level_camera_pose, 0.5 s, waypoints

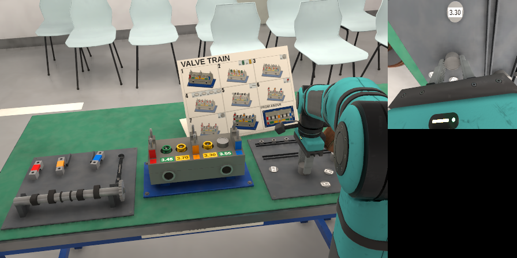R 305 688 863, 0 100 0, -10 0 99, 34. Camera 1500, -3 53 85, 100 5 0
R576672466500600500490500599034

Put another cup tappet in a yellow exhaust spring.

R565652467500600500490500599000
